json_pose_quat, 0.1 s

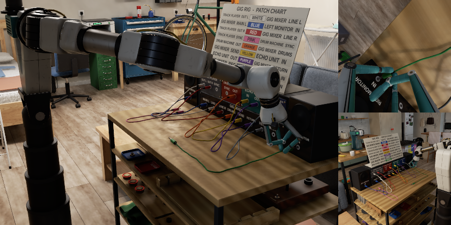R 686 -550 17, 33 -2 -94, -32 94 -14, 28, tips 0 -10 176, -38 -22 123, -7 5 173. Base. Camera -212 -1421 569, 45 84 -31, 88 -48 -2
{"arm": {"position": [0.686, -0.550, 0.017], "rotation": [0.162, -0.173, 0.971, -0.041], "gripper": 0.028, "thumb": [0.000, -0.010, 0.176], "index": [-0.038, -0.022, 0.123], "middle": [-0.007, 0.005, 0.173]}, "base": [0.000, 0.000, 0.000]}

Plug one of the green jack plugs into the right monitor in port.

{"arm": {"position": [0.691, -0.551, 0.017], "rotation": [0.162, -0.173, 0.971, -0.042], "gripper": 0.025, "thumb": [0.000, -0.008, 0.175], "index": [-0.037, -0.022, 0.123], "middle": [-0.004, 0.002, 0.171]}}
